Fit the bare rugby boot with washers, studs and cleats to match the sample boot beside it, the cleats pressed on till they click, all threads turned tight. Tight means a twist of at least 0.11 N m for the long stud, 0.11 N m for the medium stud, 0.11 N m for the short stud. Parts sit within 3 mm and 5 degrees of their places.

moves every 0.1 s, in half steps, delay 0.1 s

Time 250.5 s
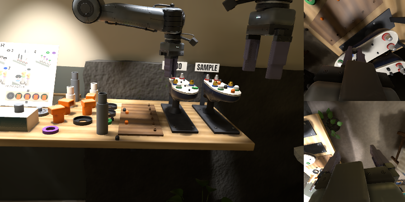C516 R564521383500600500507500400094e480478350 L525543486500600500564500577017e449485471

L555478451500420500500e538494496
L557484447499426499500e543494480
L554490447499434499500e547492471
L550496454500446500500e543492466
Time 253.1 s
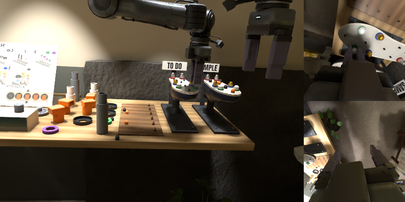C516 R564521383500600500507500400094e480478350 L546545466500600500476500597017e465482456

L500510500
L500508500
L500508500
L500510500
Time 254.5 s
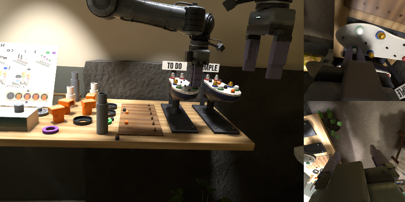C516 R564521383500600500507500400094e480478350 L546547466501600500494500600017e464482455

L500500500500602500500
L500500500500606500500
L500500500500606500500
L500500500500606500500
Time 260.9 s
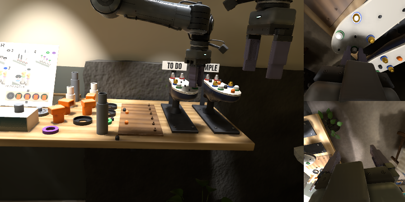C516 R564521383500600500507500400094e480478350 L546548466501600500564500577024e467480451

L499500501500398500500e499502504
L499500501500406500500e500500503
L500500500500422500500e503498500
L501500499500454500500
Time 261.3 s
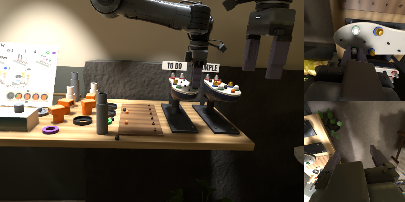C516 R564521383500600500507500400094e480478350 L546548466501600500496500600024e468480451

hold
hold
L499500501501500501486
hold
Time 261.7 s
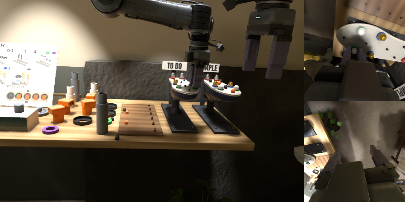C516 R564521383500600500507500400094e480478350 L546548466500600500482500598024e468480450

hold
hold
hold
hold
L500500500499534499500
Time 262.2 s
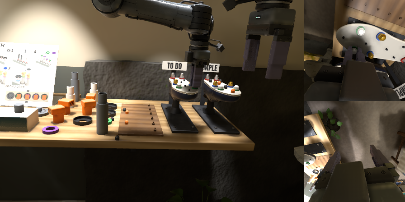C516 R564521383500600500507500400094e480478350 L546547466500600501482499598017e469480451

L500500500499570499500
L500500500500590500500
L500500500500600500500
L500502500500604500500
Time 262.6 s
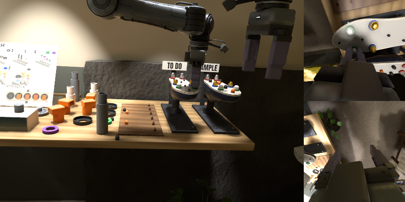C516 R564521383500600500507500400094e480478350 L546547466501600500536500593017e465482454

L500502500500606500500
L501502499500606500500
L501502499500606500500
L501502499500606500500
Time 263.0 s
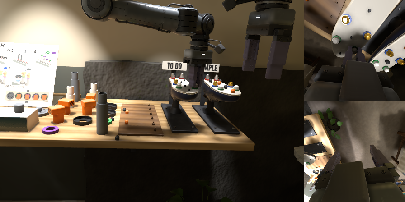C516 R564521383500600500507500400094e480478350 L546548466501600499592500539017e459483457

L500502500500606500500
L500502500500606500500
L501502499500606500500
L501502499500606500500
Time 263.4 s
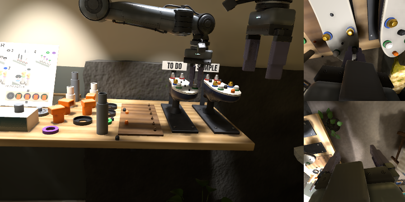C516 R564521383500600500507500400094e480478350 L546548466500600499592500460017e457484459

L499502499500606500500
L499502499500606500500
L499502499500606500500
L500502500499606499500
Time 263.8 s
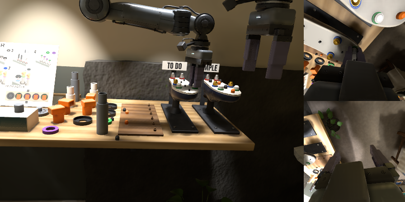C516 R564521383500600500507500400094e480478350 L546548466499600499534500406017e456484461

L500502500500604500500
L500502500500604500500
L500502500500604500500e518494516
L500502500500604500500
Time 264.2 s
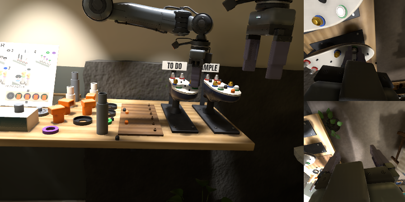C516 R564521383500600500507500400094e480478350 L546548466499600500454499411017e458484463

L500502500500604500500
L500502500500604500500
L500502500500604500500
L500502500500604500500
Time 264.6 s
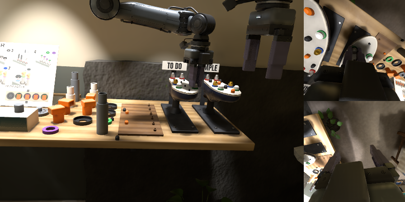C516 R564521383500600500507500400094e480478350 L546548466499600500404499471017e462482466

L500502500500604500500
L500502500500606500500e522486534
L500502500500606500500e511492523
L500502500500604500500e501498510
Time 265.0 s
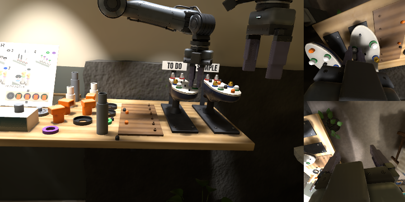C516 R564521383500600500507500400094e480478350 L546548466500600501414499550017e467480473

L500502500500602500500e499500504
L500502500500594500500e499500504
L500502500500578500510e497502503
L500502500500544500507
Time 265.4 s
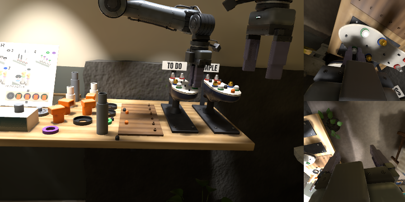C516 R564521383500600500507500400094e480478350 L546548466500600501471499596017e468479474

L500502500500514500500
hold
hold
hold
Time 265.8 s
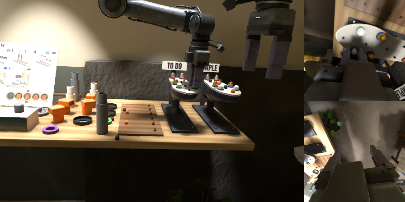C516 R564521383500600500507500400094e480478350 L546548466500600501484499599024e468479474

L501500501500492500500
L501500501500464500500
L501500499500434500500
L500500497501412499500
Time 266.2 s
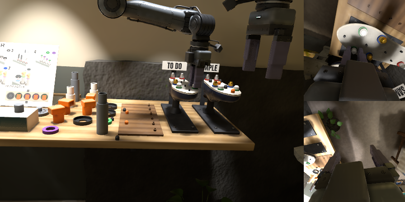C516 R564521383500600500507500400094e480478350 L546548466500600501465499594024e467480473

L499500499501400499500
L499500501500396500500
L500500500500396500500
L500500500500396500500
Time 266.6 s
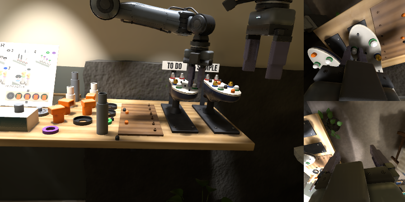C516 R564521383500600500507500400094e480478350 L546548466499600501410499543024e462482467

L500500500501396499500
L500500500501396499500
L500500500500396500500
L500500500500398500500
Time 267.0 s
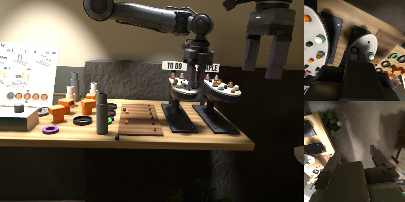C516 R564521383500600500507500400094e480478350 L546548466499600500407500464024e458484464

L500500500500396500500
L500500500500396500500
L501500499500396500500
L501500499501396501500
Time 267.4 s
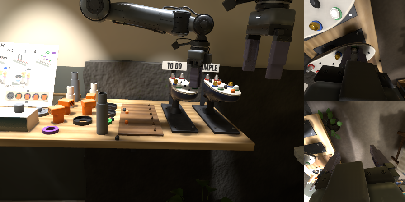C516 R564521383500600500507500400094e480478350 L546548466499600499462499408024e456484461

L500500500501396501500
L500500500500396500500
L500500500500396500500
L500500500500396500500
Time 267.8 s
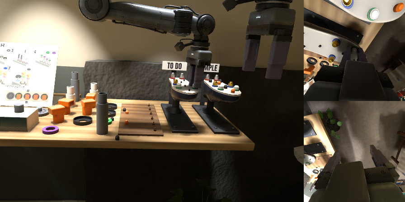C516 R564521383500600500507500400094e480478350 L546548466500600499540499409024e456484459

L501498501500396500500
L500500500501396501500
L500500500501396501500e523494486
L500500500500396500500
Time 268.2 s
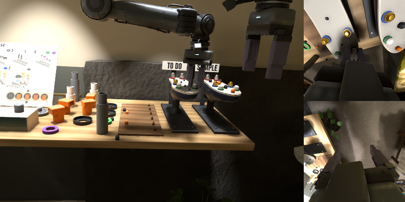C516 R564521383500600500507500400094e480478350 L546548466500600499594500466024e459484457

L501500499500396500500
L500500500501396501500
L501500501501396501500
L500500500500396500500e526488475
